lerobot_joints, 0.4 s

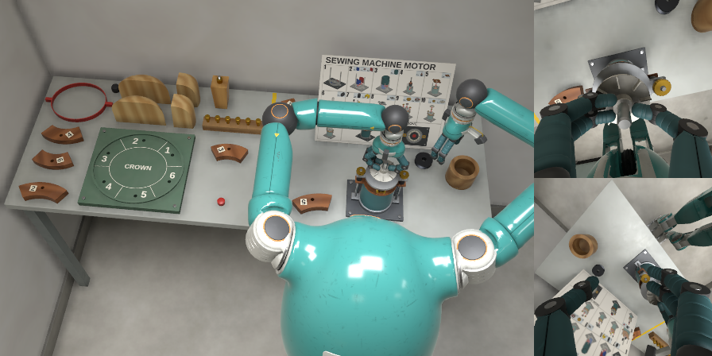R joints 106 75 -65 113 110 -100 -78, 413 -215 307, 0 0 -100, -78 62 0, 67, tips 0 -43 146, 12 41 147, -12 41 147. L joints 106 30 -73 97 -84 88 -15, 403 -57 196, 0 -4 -100, -25 -97 4, 18, tips 0 19 129, 12 -15 131, -12 -16 130. Torso joints 460. Base. Camera -573 157 1668, 52 7 -85, 12 -99 -1
{"right_j1.pos": 105.5, "right_j2.pos": 75.3, "right_j3.pos": -64.9, "right_j4.pos": 112.7, "right_j5.pos": 110.3, "right_j6.pos": -99.5, "right_j7.pos": -77.9, "right_grip.pos": 53, "right_thumb_x.pos": 0.0, "right_thumb_y.pos": -42.7, "right_thumb_z.pos": 145.7, "right_index_x.pos": 11.5, "right_index_y.pos": 41.3, "right_index_z.pos": 146.9, "right_middle_x.pos": -11.5, "right_middle_y.pos": 40.9, "right_middle_z.pos": 146.6, "left_j1.pos": 106.4, "left_j2.pos": 30.1, "left_j3.pos": -72.9, "left_j4.pos": 96.9, "left_j5.pos": -84.3, "left_j6.pos": 88.5, "left_j7.pos": -15.3, "left_grip.pos": 14, "left_thumb_x.pos": 0.0, "left_thumb_y.pos": 19.3, "left_thumb_z.pos": 129.3, "left_index_x.pos": 11.5, "left_index_y.pos": -15.4, "left_index_z.pos": 130.7, "left_middle_x.pos": -11.5, "left_middle_y.pos": -16.3, "left_middle_z.pos": 130.5, "t1.pos": 459.7, "forward.pos": 0.0, "left.pos": 0.0, "turn_left.pos": 0.0}

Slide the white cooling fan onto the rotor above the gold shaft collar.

{"right_j1.pos": 100.2, "right_j2.pos": 71.3, "right_j3.pos": -68.2, "right_j4.pos": 107.2, "right_j5.pos": 103.1, "right_j6.pos": -94.9, "right_j7.pos": -74.8, "right_grip.pos": 53, "right_thumb_x.pos": 0.0, "right_thumb_y.pos": -43.1, "right_thumb_z.pos": 145.7, "right_index_x.pos": 11.5, "right_index_y.pos": 41.6, "right_index_z.pos": 146.9, "right_middle_x.pos": -11.5, "right_middle_y.pos": 41.1, "right_middle_z.pos": 146.8, "left_j1.pos": 106.5, "left_j2.pos": 30.1, "left_j3.pos": -72.9, "left_j4.pos": 96.9, "left_j5.pos": -84.3, "left_j6.pos": 88.6, "left_j7.pos": -15.2, "left_grip.pos": 19, "left_thumb_x.pos": 0.0, "left_thumb_y.pos": 22.4, "left_thumb_z.pos": 129.3, "left_index_x.pos": 11.5, "left_index_y.pos": -18.5, "left_index_z.pos": 130.7, "left_middle_x.pos": -11.5, "left_middle_y.pos": -19.4, "left_middle_z.pos": 130.4, "t1.pos": 459.5, "forward.pos": 0.0, "left.pos": 0.0, "turn_left.pos": 0.0}
